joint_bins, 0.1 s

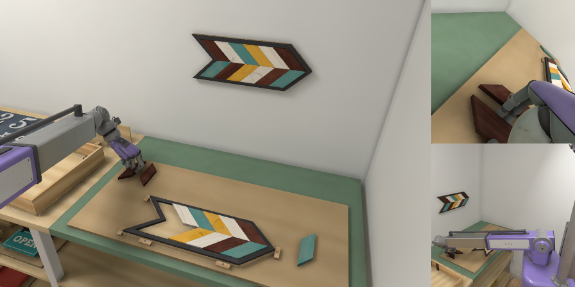R joints 5 78 296 -35 -89 108, 783 -178 30, 0 1 -100, -33 -94 0, 32, tips 16 23 121, 23 70 123, 6 70 123, -8 30 74, -17 31 66. Torso joints 697. Base. Camera -228 -493 775, 85 0 -53, 1 -100 2

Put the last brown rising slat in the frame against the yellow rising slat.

129 130 123 128 126 127 46 127 127 129 128 129 128 128 129 128 128 128 128 127 127 127 128 128 128 128
